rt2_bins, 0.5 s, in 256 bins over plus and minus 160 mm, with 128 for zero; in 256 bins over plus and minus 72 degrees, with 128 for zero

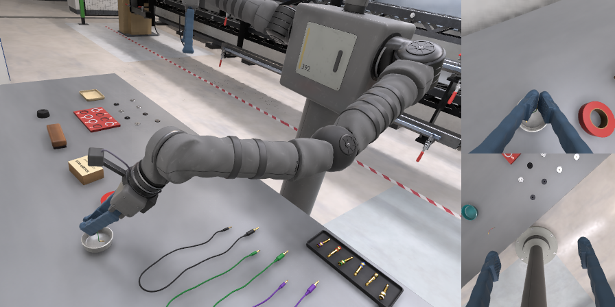R 386 -325 284, 0 0 -100, -47 -88 0, 124. L 824 92 47, 51 -39 -77, -61 -79 0, 0. Camera 916 579 524, -56 -64 -52, -80 59 14

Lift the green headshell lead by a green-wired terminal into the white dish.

0 128 128 128 128 128 128 0 129 130 121 128 128 128 255
